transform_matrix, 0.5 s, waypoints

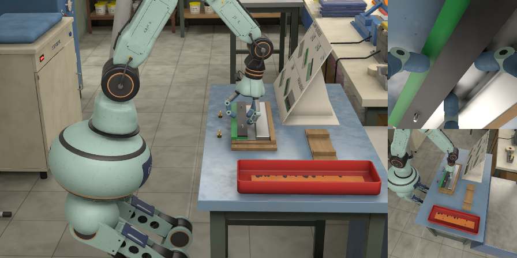R 351 71 30, -19 0 -98, 98 0 -19, 53, tips 0 -34 135, 31 16 136, -31 16 136. Base. Camera 305 -1723 758, -6 92 -39, 100 6 -2
matrix: 0.003 0.982 -0.190 0.351 1.000 -0.003 -0.003 0.071 -0.003 -0.190 -0.982 0.030; gripper: 0.053; thumb: 0.000 -0.034 0.135; index: 0.031 0.016 0.136; middle: -0.031 0.016 0.136
base: 0.000 0.000 0.000

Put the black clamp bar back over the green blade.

matrix: 0.003 0.981 -0.193 0.352 1.000 -0.004 -0.003 0.071 -0.004 -0.193 -0.981 0.032; gripper: 0.059; index: 0.034 0.020 0.137; middle: -0.033 0.020 0.137
